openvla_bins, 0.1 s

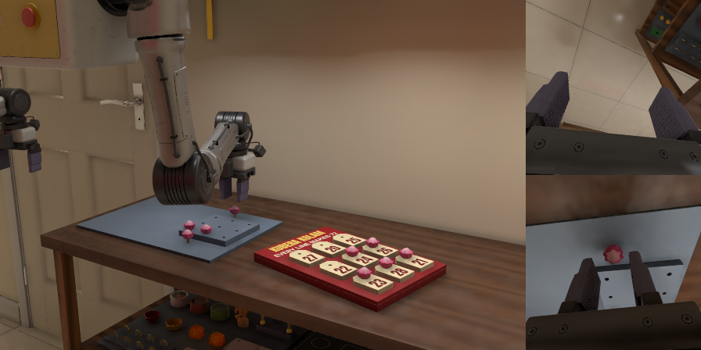R -72 49 1494, 1 97 25, 87 11 -48, 36. L -656 -25 1605, 1 97 26, 94 7 -32, 94. Camera 499, -1 -97 -26

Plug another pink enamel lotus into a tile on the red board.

128 136 130 128 128 128 99 128 128 128 128 128 128 255
